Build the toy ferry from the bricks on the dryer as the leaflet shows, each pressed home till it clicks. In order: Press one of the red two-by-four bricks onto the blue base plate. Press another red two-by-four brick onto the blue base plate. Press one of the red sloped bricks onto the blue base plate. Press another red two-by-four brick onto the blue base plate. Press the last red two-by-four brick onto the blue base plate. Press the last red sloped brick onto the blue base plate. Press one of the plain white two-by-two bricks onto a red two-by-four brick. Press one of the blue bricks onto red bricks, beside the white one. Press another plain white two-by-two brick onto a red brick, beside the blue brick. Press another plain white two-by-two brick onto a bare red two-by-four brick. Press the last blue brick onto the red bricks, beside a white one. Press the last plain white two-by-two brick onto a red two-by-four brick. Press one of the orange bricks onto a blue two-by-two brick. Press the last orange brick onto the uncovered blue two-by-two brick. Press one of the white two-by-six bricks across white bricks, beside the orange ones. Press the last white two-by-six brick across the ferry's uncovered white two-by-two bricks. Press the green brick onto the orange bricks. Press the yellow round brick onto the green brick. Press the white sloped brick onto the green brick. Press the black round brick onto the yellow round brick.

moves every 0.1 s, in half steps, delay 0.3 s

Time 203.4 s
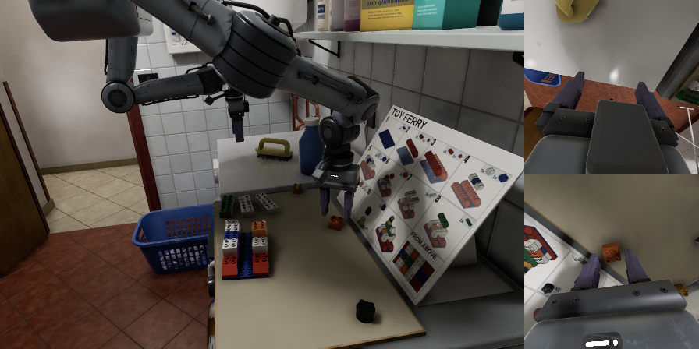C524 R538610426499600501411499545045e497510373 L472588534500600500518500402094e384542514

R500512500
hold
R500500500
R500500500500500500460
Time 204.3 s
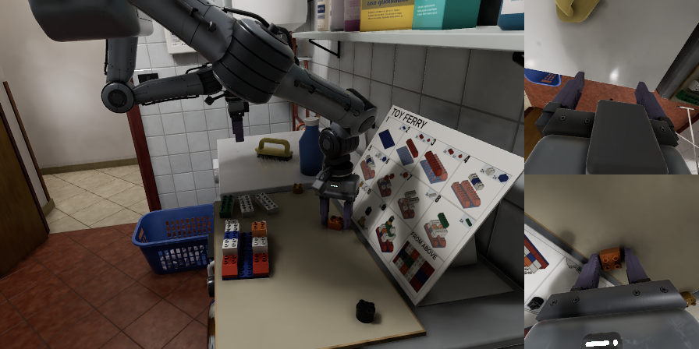C524 R538616426499600501411499545041e497512376 L472588534500600500518500402094e384542514

hold
hold
R495478497
R488458495
R470448487500494500500
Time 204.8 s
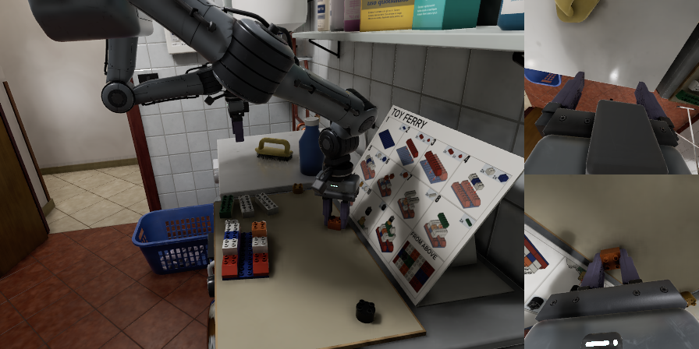C524 R538616426499600501411499545030e497512376 L472588534500600500518500402094e384542514

R446448481500488500500e491480440
R423452474500484500500
R412458471500480500500
R407466468500480502500
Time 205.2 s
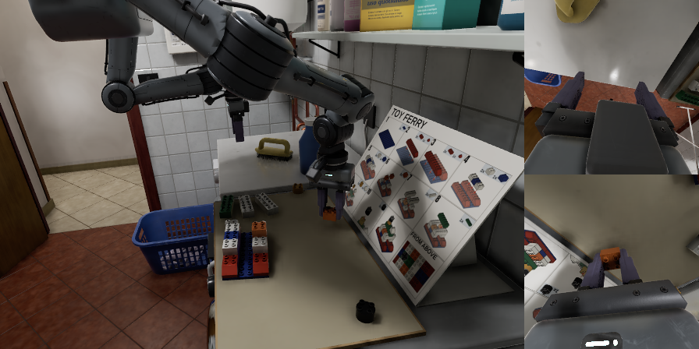C524 R533607425500600501409500542030e496510369 L472588534500600500518500402094e384542514

R405472469500480502500
R403478467500480500500
R401484468500480500500
R401494468499480502500
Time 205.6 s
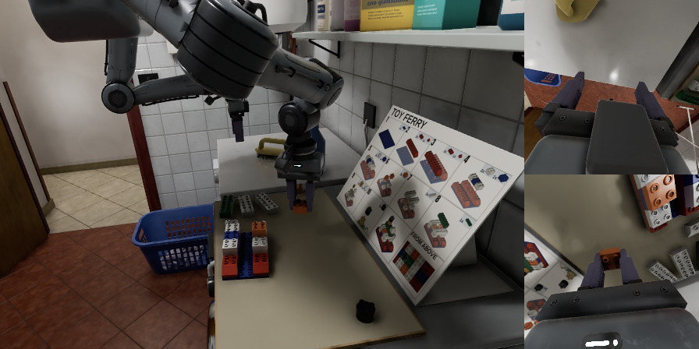C524 R511597417500600501404500527030e488505351 L472588534500600500518500402094e384542514

R403502469499480502500
R410512469500480500500
R421520473500480500500e467492467
R441528480500484500500
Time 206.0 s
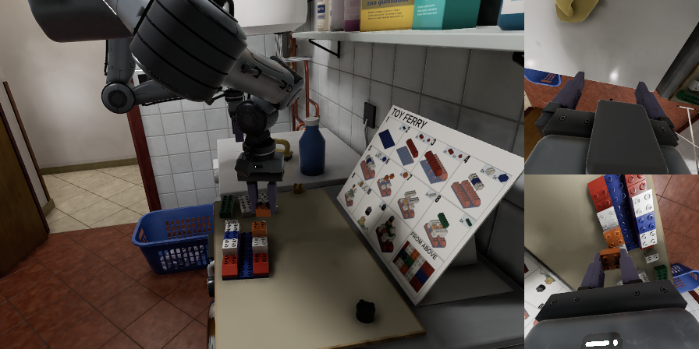C524 R490595411500600500401500512030e480503341 L472588534500600500518500402094e384542514

R464528489500488500500
R484518494500492500500
R495506497
hold
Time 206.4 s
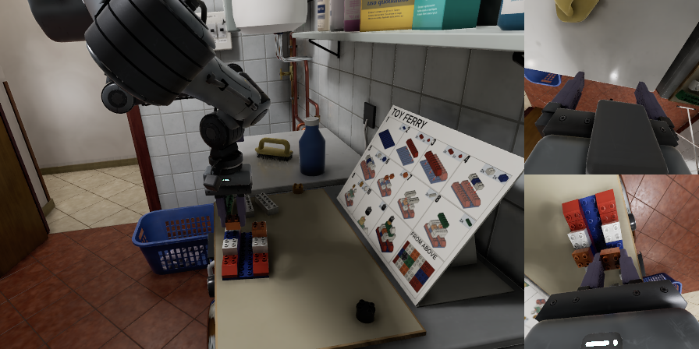C524 R477600407500600500400500500030e474503337 L472588534500600500518500402094e384542514

hold
R500508500
R502514500500502500500
R500512500
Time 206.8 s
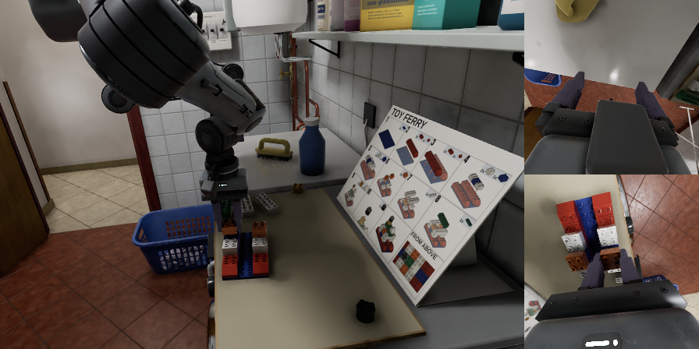C524 R475601406500600500400500498030e473503336 L472588534500600500518500402094e384542514

R500508502
hold
R500502500
hold
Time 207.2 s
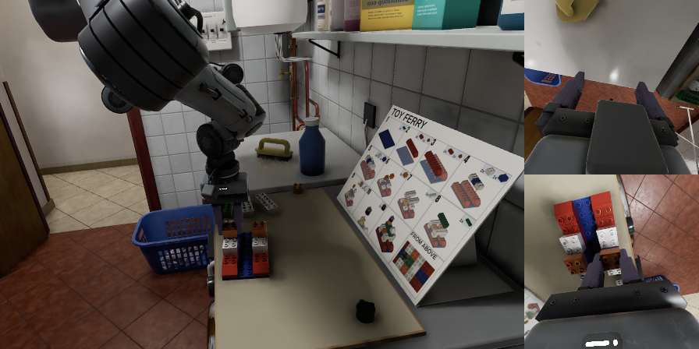C524 R476604406500600500400500499030e473504336 L472588534500600500518500402094e384542514

hold
R500512500
R500520500
R500518500
R500518500
R500510500
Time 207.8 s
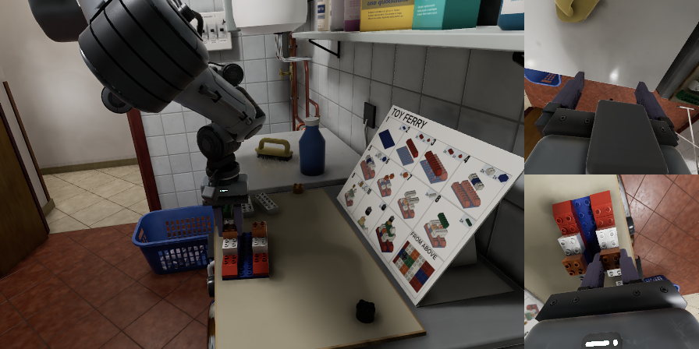C524 R476605406500600500400500498030e473504336 L472588534500600500518500402094e384542514

R500502500500500500510
R500500500500500500509
hold
hold
R500498500
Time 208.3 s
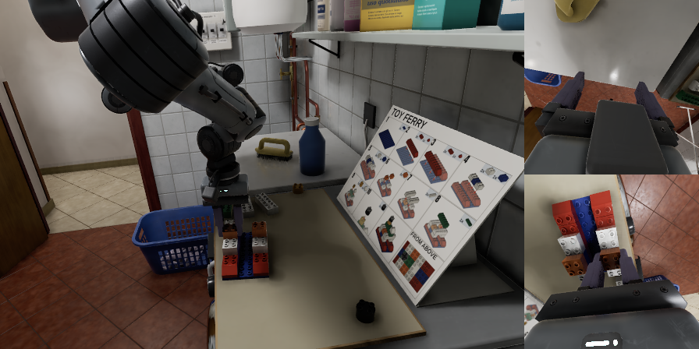C524 R476605406499600500400499498030e472504336 L472589534500600500518500402094e384542514

hold
hold
hold
hold
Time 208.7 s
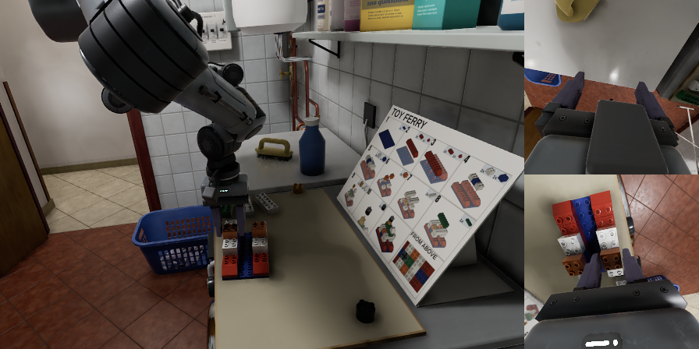C524 R476604406500600500400500499039e472504336 L472588534500600500518500402094e384542514

hold
R500474500
R501452506500500500506
R512460530500494500500
R521478559500488500500
R529494581500484500500e554534575
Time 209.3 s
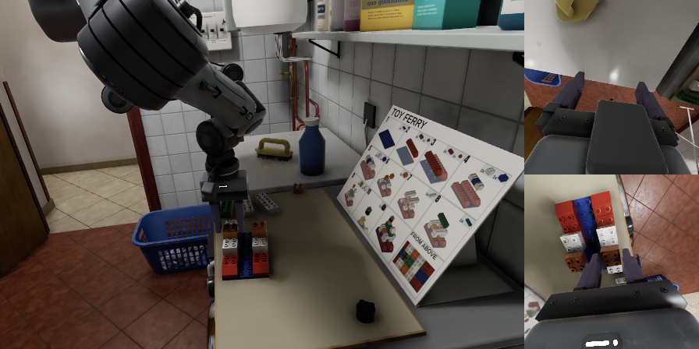C524 R476599406500600500400500498039e473503336 L472588534500600500518500402094e384542514

R534504592500482500500e571522593
R535510596500480500500e582504603
R535514596500480500500e579494608
R536520594500480500500e557500603
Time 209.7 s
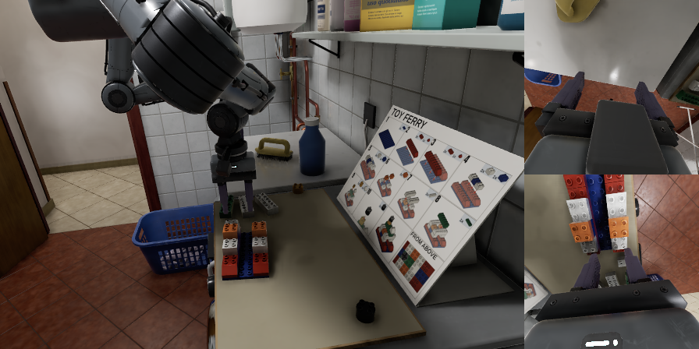C524 R482597422500600500401500487045e485508351 L472588534500600500518500402094e384542514

R534526591500480500500e533512595
R530532583500482500500e517518584
R525536574500482500500e511516576
R520534553500484500500
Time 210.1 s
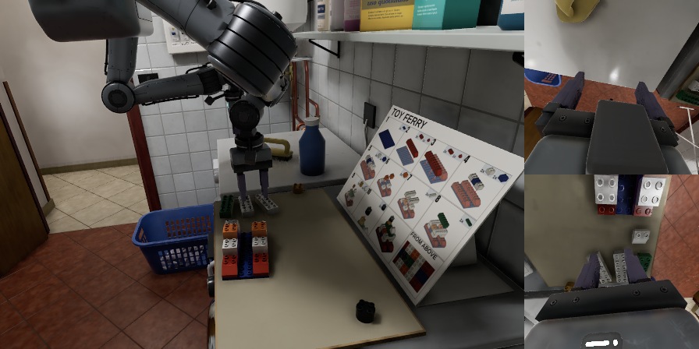C524 R489600440500600500403500474045e497508368 L472588534500600500518500402094e384542514

R513530534502488500500
R506520515502494500500
hold
R500500500
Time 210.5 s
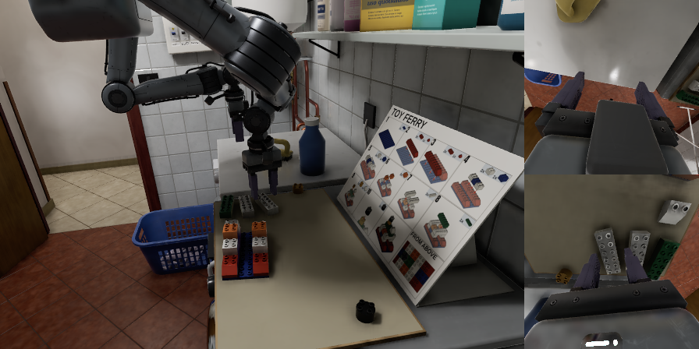C524 R495609455499600500408499461045e500512386 L472588534500600500518500402094e384542514

hold
R500502500
R500514500
R500528500
R500530500
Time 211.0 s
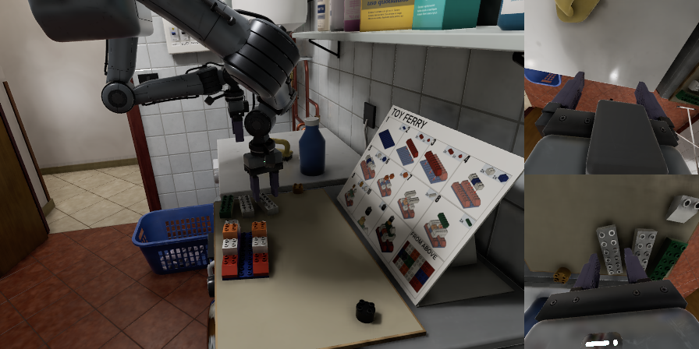C524 R495609456499600501408500460045e500512387 L472588534500600500518500402094e384542514

R500522500
R500510500500498500500
R500504500
hold
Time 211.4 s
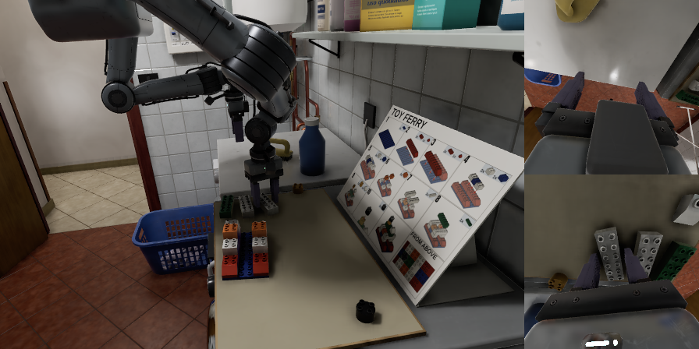C524 R495615456499600501408500460045e498514388 L472588534500600500518500402094e384542514

R500500500500500500460
R500500500500500500460
R500500500500500500460
hold
R500500500500500500461
hold
